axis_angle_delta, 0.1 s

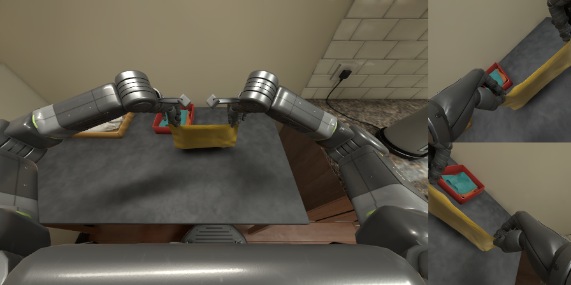R 450 -67 212, 0 0 -100, 99 16 0, 0, tips 15 38 125, 20 51 126, 5 51 126, -12 47 122, -28 49 109. L 451 142 211, 0 -1 -100, -99 16 0, 0, tips 14 -39 124, 22 -50 126, 5 -50 125, -12 -47 122, -28 -49 109. Base. Head 0 53. Camera 68 1 593, 60 0 -80, 0 -100 0

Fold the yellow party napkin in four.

right position: -2.3 0.0 -1.9; rotation: -0.21 0.97 0.12 0.2; thumb: 0.5 3.8 -2.0; index: -0.1 -2.2 -1.0; middle: 0.0 -1.0 -0.6; ring: 0.0 0.0 0.0; little: 0.0 0.0 0.0
left position: -2.2 0.1 -1.8; rotation: 0.10 0.95 -0.29 0.2; gripper: 0.0; thumb: 0.5 -3.5 -1.8; index: -0.3 1.9 -0.9; middle: 0.0 1.0 -0.5; ring: 0.0 0.0 0.0; little: 0.0 -0.1 0.0
base: 0.0 0.0 0.0
